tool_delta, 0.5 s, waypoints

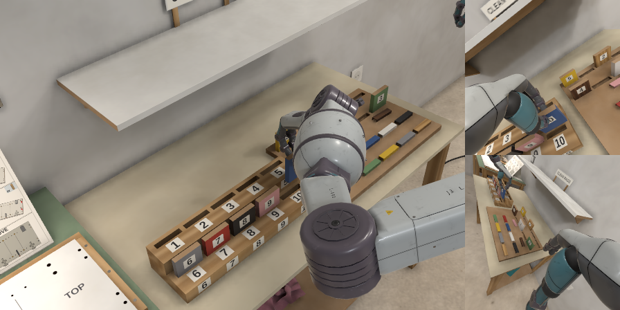R 740 742 1472, -1 100 0, -99 -1 13, 119, tips 21 -14 152, 30 130 154, 6 130 155. L 119 884 1053, -3 100 4, 67 5 -75, 10, tips 22 -44 153, 30 -74 154, 6 -75 154. Base. Camera 1824, -4 64 77, 100 7 0

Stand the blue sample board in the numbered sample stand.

R499500501500500500500t500500500i500500500 L478500539500500500490t501486496i500509497m500504499
